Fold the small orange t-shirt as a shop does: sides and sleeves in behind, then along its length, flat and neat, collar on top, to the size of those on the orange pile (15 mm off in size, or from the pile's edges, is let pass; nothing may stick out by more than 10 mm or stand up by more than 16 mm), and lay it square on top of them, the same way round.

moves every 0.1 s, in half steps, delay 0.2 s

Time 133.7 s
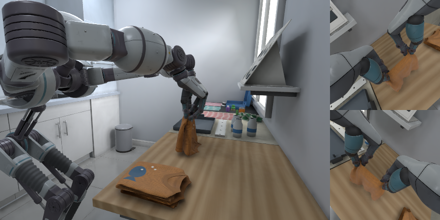C511 R524547452484598512599516501000t516548653i531563655m506565655e427483362 L533546481480598499418484555000t521458655i530439654m506440654e471495600

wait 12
R504504498 L503504499
R507510497499500497500 L508510498499500497500
R509516497498500496500 L511516498498500496500
R512520496497500493500t507521493i498486494 L511520498497500493500t502477492i499513495
R511524498498500492500t507520494 L509524497497500493500
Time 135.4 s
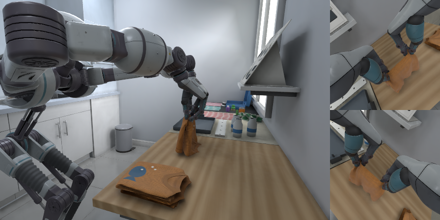C511 R525548452485598512599515501000t516548653i531563655m506565655e427484362 L534548481481598499418485555000t521458655i530439654m506440654e471495600

R507528497498500492500t507522492i498485494m501493496 L508528498498500492500t502473491i499515494m500507497
R504530498498500492500t508526490i498483493m501492495 L504532501498500492500t503470489i499517492m500508496
R501532498497500493500t508530489i497481492m501491495 L502532501497500493500t504467487i499520491m501509495
R498530499497500493500t508533487i496480491m500489494e499518494 L499530502497500493500t505465486i500523490m501510495e497508508
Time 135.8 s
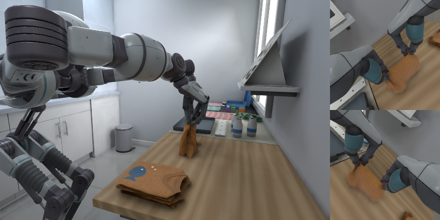C511 R528553451490599510600510501000t516548654i532562655m506565655e427486362 L536553481486599498417490555000t521457654i529438655m506440654e471498601

R497526501t508535485i493480491 L497526501t505462484i500525489m501511494
R497522501499500497500t509536484i495478490m501488494 L497520501498500496500
R498516499499500497500i497476489 L497516501t503464485i497522490m502508495
Rt510534486i497478490m502489494 Lt504463484
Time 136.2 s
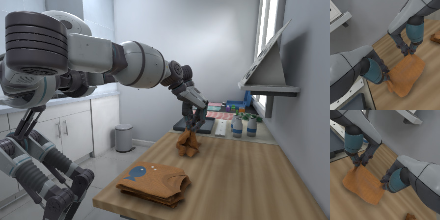C511 R527559452494599509600506500000t515549653i531562655m504565655e427489361 L536559481490599496417494555000t522457654i531438655m504442654e471501603

Rt509528489i498481492m501490495 L499504502t503464485
R498500499t508522492i498485494m501492496 Lt504463485
Rt508518494i499487495m501493497 Lt503469488i498519492m500507496
Rt509520494i499486495 Lt502476492i498514494m500504497
Rt509524492i499484494m501491496 Lt502473490i498516493m501505497
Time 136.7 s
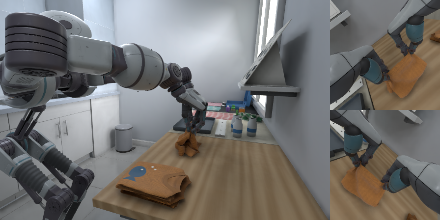C511 R527561451495600509600505500000t514549653i530563655m505565655e427489361 L536561481491599495417495555000t522457654i531438655m506441654e471502603

Rt509527490i498482492m501490495 Lt503470488i499519491m501506496
Rt510530488i499479491m501489494 Lt504467487i500522490m501508495
Rt510534486i497478490m501488494 Lt504464485i501525489m501510495
R500500500t510537484i496478489m501487493 Lt502466486i497523490m501508496
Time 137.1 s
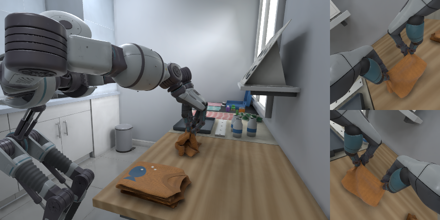C511 R527561451495600509600505500000t515548653i531562655m506566655e427489361 L536561481491599495417495555000t522456654i527436655m506441654e471502603

Rt510533486i498479490m501488494 Lt501473490i497519492m501506497
Rt509526490i498483492m501490495 Lt500479493i499514495m500503498
Rt509519494i499486495m500492497 Lt501480493i500513495
Rt509523492i499484493m500491495 Lt502476492i502515494m500504498
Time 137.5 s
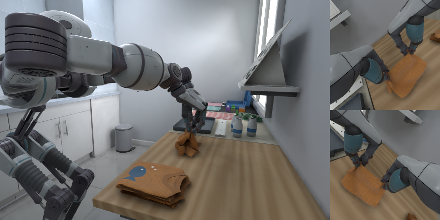C511 R527561451495600509600505500000t514549653i530563655m506566655e427489361 L536561481491599495417495555000t522456654i529437655m506442653e471502603

Rt509521493i498485494m500491496 Lt501478493i499514495
Rt508518494i497487495m501492496 Lt500480494m501503499
Lm501503498
hold
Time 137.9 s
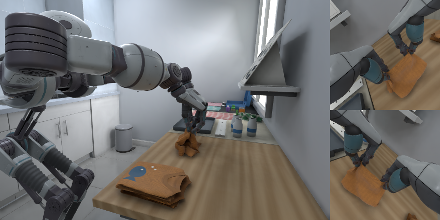C511 R527561451495600509600505500000t515550653i532562655m505566655e427489361 L536561481491599495417495555000t523456654i531437655m506441654e471502603

Lm500504498
hold
R494500501 L494500501501500498500
R482500505499500497500 L484500506499500497500
R470502508499500494500 L472502510499500494500
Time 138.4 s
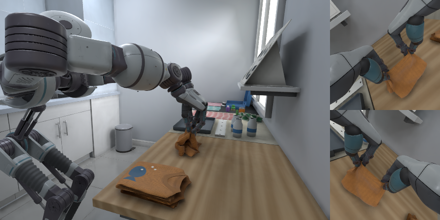C511 R527561452495599509600505500000t514549653i530563655m505566655e427489361 L536561481491599495417495555000t523456654i530436655m506441654e471502603

R462504510497500493500 L460504512497500493500t500479492i499515494
R457506514496498492500t509522493i499485494m501491496e484504484 L455506513498500492500
R451510515497498491500t510525491i499483493m501490495e484510484 L451510515497500491500t501475491i499517493m501505497e479502537
R447516514498500489500t510528490i499481492m501489495e483510483 L447516517497500491500t501472489i498519492m501506496
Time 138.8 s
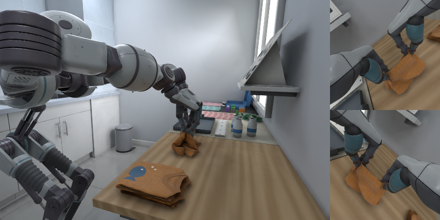C511 R521562453499600507600501500000t514549653i530563655m505566655e425489359 L529561483495600494417499555000t523456654i530436655m506441654e468503608

R445520516496500488500t511531487i499478490m502488494e486510485 L444520517496500488500t502469488i497521491m501508496
R444528517494500484500t511534485i499476489m502487493e492518490 L444528517496500485500t502466486i495523490m501509495
R445538516492500483500t511536484m502486493 L447536517495500482500t502463484i495525489m501510495
R449542514492500483500 L451540515494500481500
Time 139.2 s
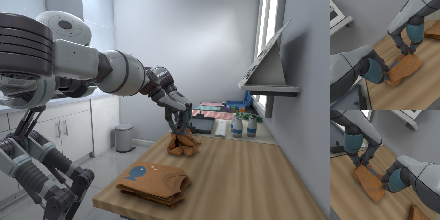C511 R510565457508600505600492501000t514549653i531562655m505566655e421491355 L518565486504600492417508555000t523456654i532437655m506441654e464504616

R455544513495500482500 L454544514495502482500
R460540512495500482500i498475488e502542494 L459540513495502482500
R464536509494500484500 L466538511495500482500
R470532508495500487500 L473534508496500485500m499510494
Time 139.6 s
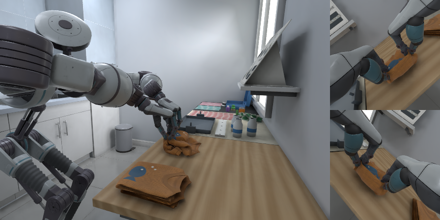C511 R500573459522597501597478501000t514549653i530562655m506566655e421497354 L509573489518598488419522555000t523456654i531437655m508441654e458512624

R478526507496500488500 L480526508496500488500
R487518505496500492500 L487518505498500492500e492514509
R493510503i497476489 L493508503
hold
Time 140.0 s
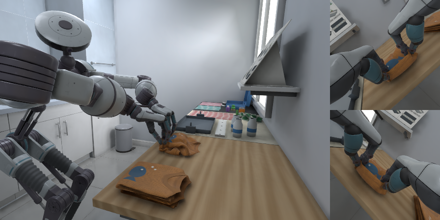C511 R495579461532595498595468502000t515549653i531562655m506566655e422504354 L504579490528595484422532554000t523456654i531437655m506442654e455521628

Lt502469488i497521491m501507496
Rt510533487i498478490m501487494 Lt501475491i498516493m501505497
Rt509526490i498483492m501490495 Lt500480493i498513495m501503498
Rt509519494i499487495m500492496 L500500500
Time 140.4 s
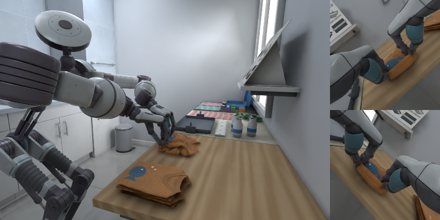C511 R495580461532595497595468502000t514549653i531562655m506566655e423505355 L503580490529594485422533554000t523456654i531437655m505442654e454521628

Rt509519494
Rt509520494i499485494
Rt509518494i498488495
hold
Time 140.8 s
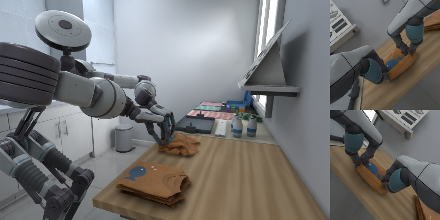C511 R495580461532595497595468502000t514549653i531562655m505567656e423505355 L503580490529594485422533554000t523456654i531437655m506441654e454521628

Ri499487495
R498500499t508512496i499492497m501497497 Lt500485495i498507497m500498499
Rt508495500i500512502m501510499 L499500502t499501498i499490501m500486501
R497500501t507479501i500522501m501521500 Lt499515499i499478501m500470503
R497498501t507476501i500524500m501518500 L497498501t500518499i500475501m500477501
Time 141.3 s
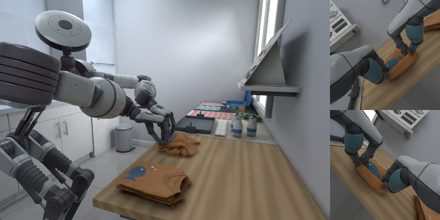C511 R494580461532595497595468502000t514549653i530563655m505567655e423505355 L503580490529594485422533554000t522456654i531437655m506441654e454521628

Rt502479500i500520499m500515500 Lt500517500i500478498m500484499
R500496500t501491500i500510499 L500496500t500508500i500488498m500492499
R500494500502500501500t500498500i500503499 L500494500499500502500m500495500
R502488501 L502490501501500503500
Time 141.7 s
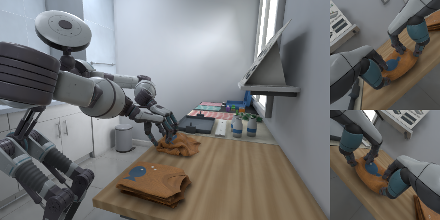C511 R494580461532595497595468502039t521527653i530588656m506587654e423505354 L503579491529594485422533554038t521472653i530414656m506414655e454521628

R503480499501500506500 L503480499501500506500
R506470499502500508500 L507470497503500507500
R509466497504500508500 L508466498502500508500
R509468497503500507500 L510468500502500508500
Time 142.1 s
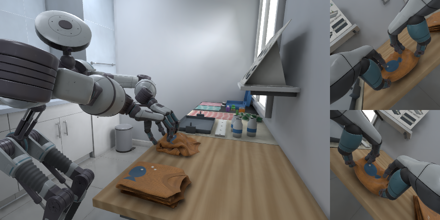C511 R494577461531595497595469502045t522525653i530590655m506590654e422503354 L503577491527595485422531554046t521475653i530409655m506410655e454519628

R515478496503500509500 L516478499503500509500e508470491
R522488496505502511500 L524488497505498511500e514474483
R536498491504504512500 L537496496504496512500e515480481
R550500488504504512500e507496507 L549500495503494514500e519484476
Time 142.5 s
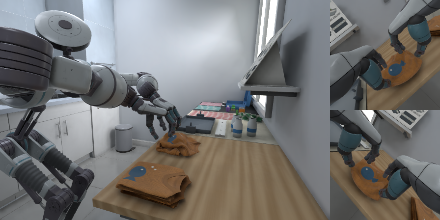C511 R496571461525597499597475501045t522525653i530590655m506590654e421497354 L505571490521597487420525554046t521475653i530409655m506409655e456514627

R561500486505504513500e510498510 L558502496503494514500e520484475
R565500484505506513500e514496512 L563502497503496514500e520486470
R562498484506506512500 L560500498503496514500e518486474
R552502487505504511500 L551500496504494512500
